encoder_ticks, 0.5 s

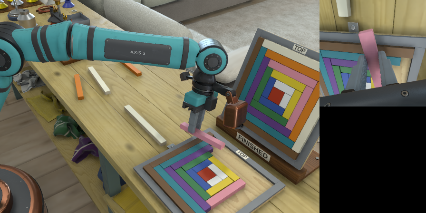R joints 29 27 70 -9 91 42, 773 -431 79, -21 -7 -97, 92 34 -22, 21. Base. Camera 329 -1047 719, 37 71 -60, 88 -47 -1
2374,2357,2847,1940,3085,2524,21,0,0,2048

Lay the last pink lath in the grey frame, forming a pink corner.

2424,2489,2648,1931,3181,2584,0,0,0,2048
